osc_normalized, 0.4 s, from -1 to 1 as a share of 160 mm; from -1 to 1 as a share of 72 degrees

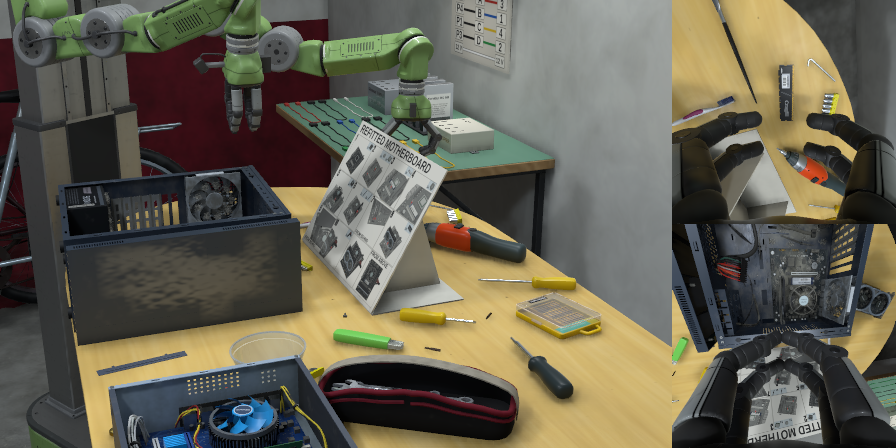R 516 -49 327, -15 9 -99, -83 53 17, 0, tips 19 -8 146, 18 5 146, -18 6 145, -18 -7 146. L 530 468 150, 0 -3 -100, 75 67 -2, 43, tips 18 29 131, 18 -30 130, -18 -30 131, -18 30 131. Base. Camera 1822 -1274 759, -62 71 -34, 76 65 -2

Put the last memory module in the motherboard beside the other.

[0.000, 0.000, 0.000, 0.000, 0.000, 0.000, 1.00, 0.000, 0.000, 0.000, 0.000, 0.000, 0.000, 0.000, 0.000, 0.000, 0.000, 0.000, 0.000, -0.091, 0.108, -0.123, 0.015, 0.002, 0.034, 0.31, 0.000, 0.000, 0.000, 0.000, 0.000, 0.000, 0.000, 0.000, 0.000, 0.000, 0.000, 0.000, 0.000, 0.000, 0.000]
